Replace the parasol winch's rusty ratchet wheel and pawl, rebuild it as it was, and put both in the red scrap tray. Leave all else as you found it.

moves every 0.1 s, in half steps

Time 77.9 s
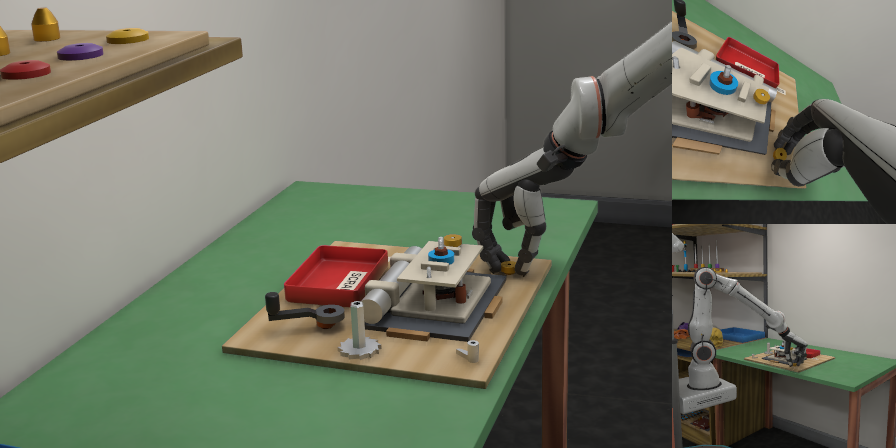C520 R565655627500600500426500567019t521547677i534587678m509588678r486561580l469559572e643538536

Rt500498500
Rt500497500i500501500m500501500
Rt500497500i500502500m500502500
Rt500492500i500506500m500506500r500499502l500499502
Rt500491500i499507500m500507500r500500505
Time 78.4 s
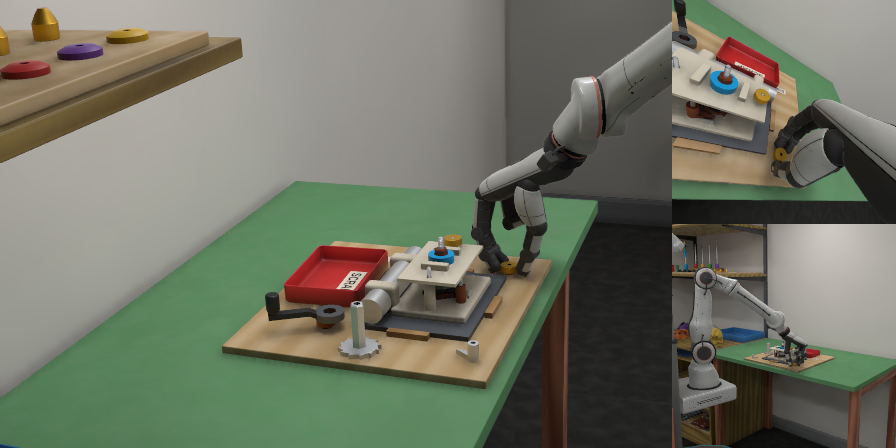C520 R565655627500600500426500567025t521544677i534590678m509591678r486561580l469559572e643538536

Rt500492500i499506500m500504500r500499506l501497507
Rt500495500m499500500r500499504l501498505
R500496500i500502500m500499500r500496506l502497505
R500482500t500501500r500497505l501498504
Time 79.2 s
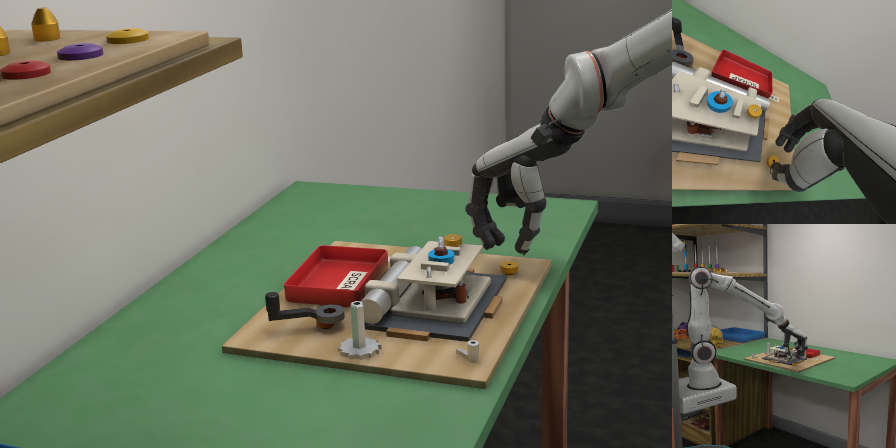C520 R563643626500600500429500570032t522541676i533594678m509593677r486557592l470555583e647537531

R450434473501514498500t500498500m500501500
R437452467500512500500m500501500r500500501
R431468465498512499500
R436482469498510499500
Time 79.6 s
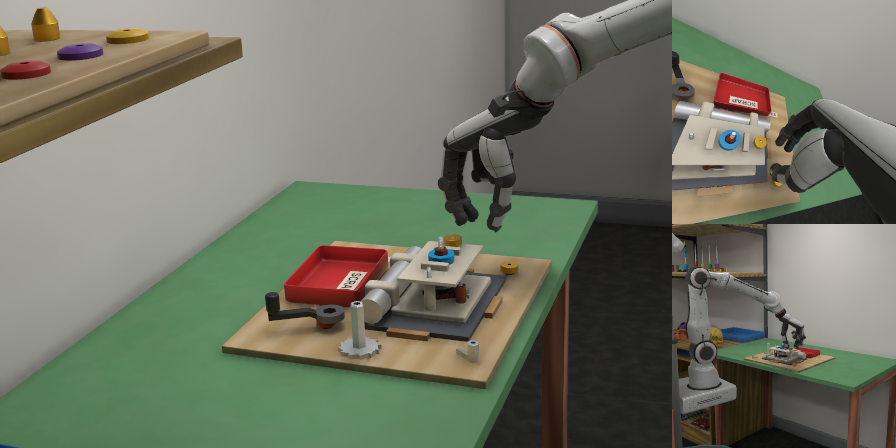C520 R551632619501600500436500577034t521539676i533594678m509594678r486557594l469555584e647537530

R447490474500508500500
R468500482499506502500
R483506489499504502500
R493506494
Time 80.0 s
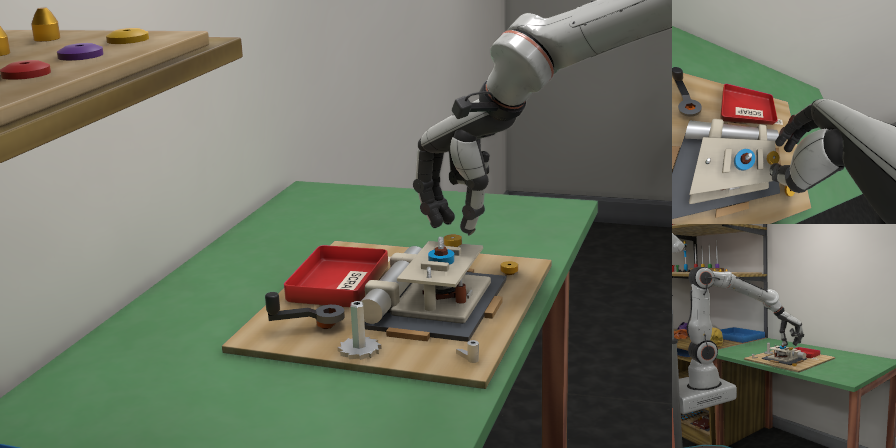C520 R542632615501600500440500580034t521539676i533594678m509594678r486557594l470555584e644537533

hold
hold
hold
hold
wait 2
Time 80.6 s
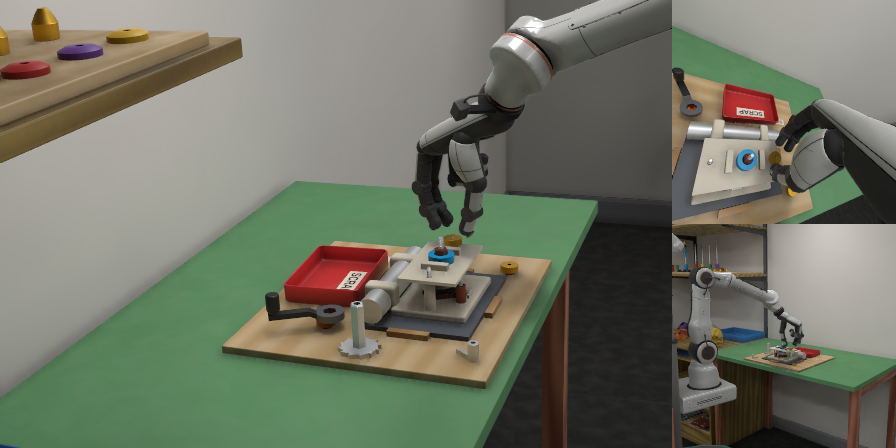C520 R542632615500600500440500580034t521539676i533594678m509594678r486557594l470555584e644537533

R502516501
R502532501
R502532501
R502520501
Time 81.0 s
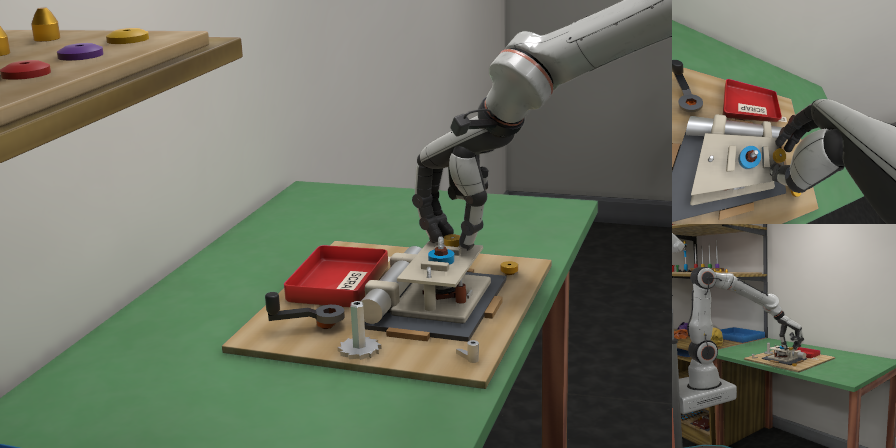C520 R542637615500600500440501580034t521539676i533594678m509594678r486557594l470555584e643537534

R502510501
hold
Rt500502500m500499500r500500499
Rt500506499i500498500m500497499r500501497l501501498
Rt501512497i500495499m500494498r500500496l501501496
Rt502524493i499489497m499489496r500500496
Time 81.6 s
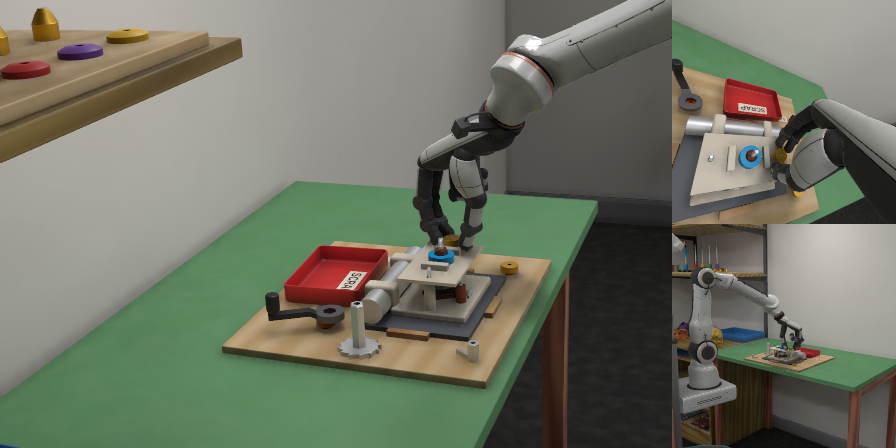C520 R542638615500600500440500580026t521544675i533592678m509591677r486557591l470556582e643537534

R502502499t504533488i498483495m499485494r500500496l501501496
Rt504532488i498485495m499487495r500500496l501501497
R500500500500498500500t504531488i498484495m499487495r500501496l501501497
R500500500500484500500t504532488i497484495m500486495r500501496l500501497
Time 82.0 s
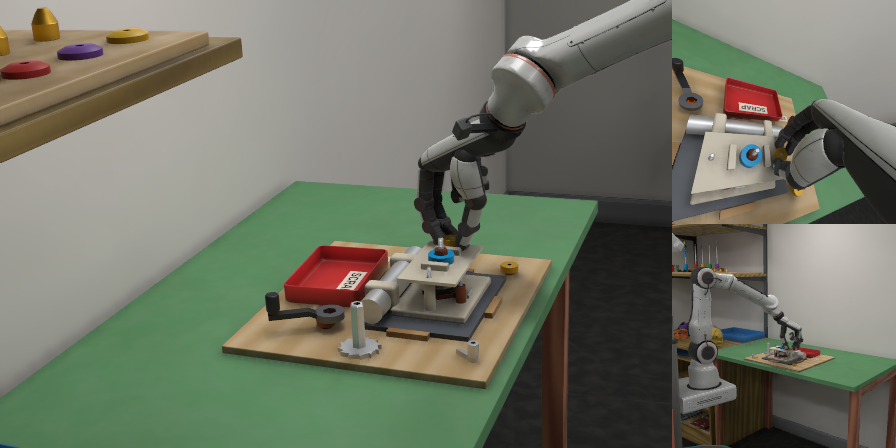C520 R542639615500600500440500580016t522549674i533588676m508586675r486557587l470557578e643537534

R501500502500468500500t503532487i497484495r500501496l500501497
R501500502498462499500r500501496l500501497
R499498502498462499500
R500498500499462502500r499501498l500501498
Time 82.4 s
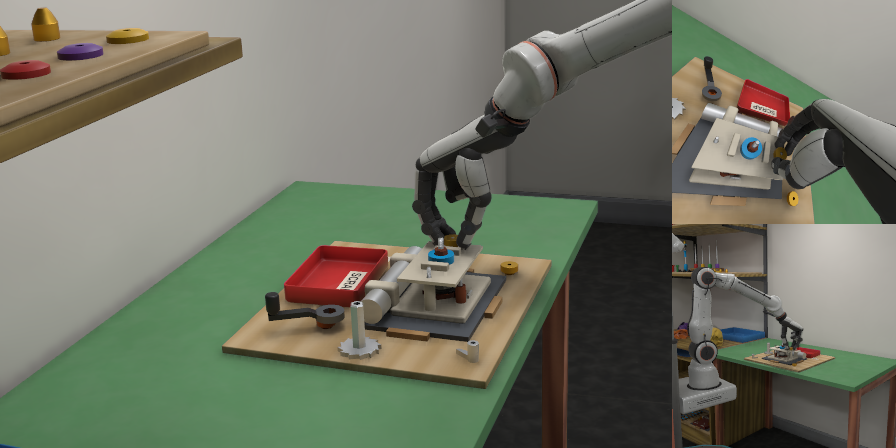C520 R542638615501600500421501562016t524549675i533588677m509585676r486558582l470559574e642537535

R500498500499462502500
R500498500499460502500t501532487r499502498
R500496500499458502500
R500496500499472502500
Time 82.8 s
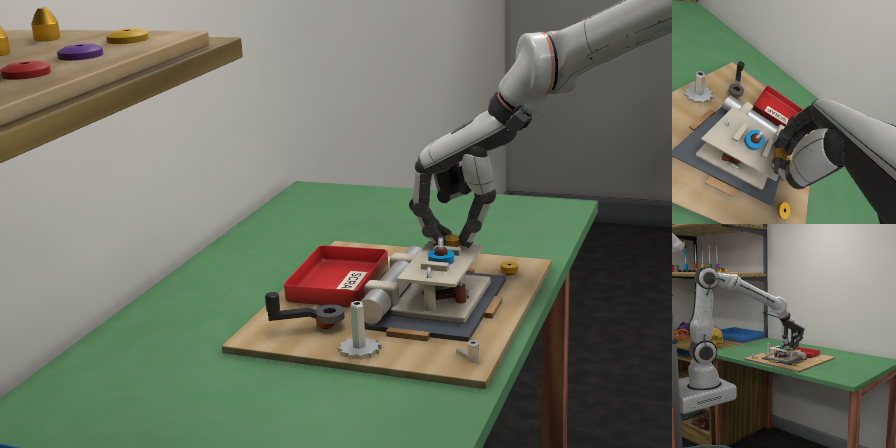C520 R543638616501600501406500535016t523550675i533588677m509585676r486560580l469560573e640538538

hold
hold
R498494499t500527490i498486496m499488495
R498494499500502500500t500512496i499494498m500495498
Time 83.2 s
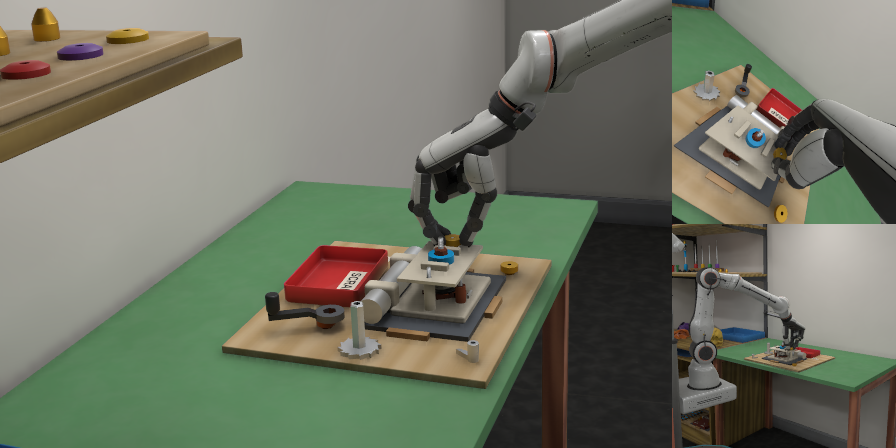C520 R542638616500600500405500531016t523549675i533587677m508585676r486560580l469560573e640538539

R498496499500516500500t501500500i500501500m500501500
R499498498500532500500t500499500i500502500
R499498498500540500500t500499500i500502500m500502500
R501500498501540498500i500502500m500502500
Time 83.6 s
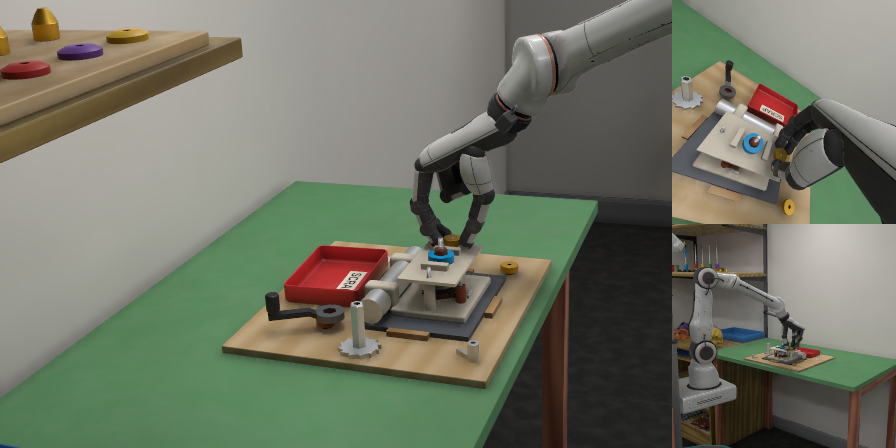C520 R542638615500600499413500549021t522546675i534589677m508587676r486560580l469560573e642538536

R501498498502538499500t501498499i500503500m500503500
R501498498502538499500m500503500
R500498500502540499500
R500498500502538501500t500498500r500499502l500499502
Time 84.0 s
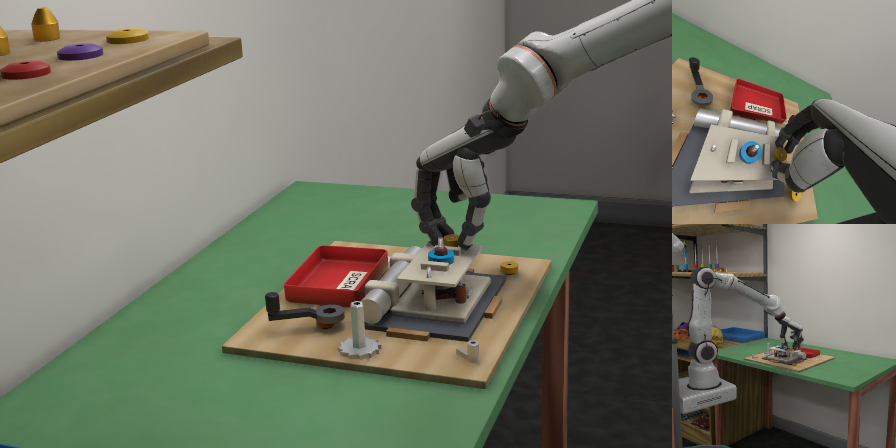C520 R542638615500600499431501572026t523544674i534592677m508591676r486560580l469560573e643537534

R500498500502526501500t500498501r501499502
Rt498495502i500502501m500503501r500498509l501497509
Rt499497501m500502501r500498512l501497510
Rt499503500i500499500m500499500r500499507l501498506
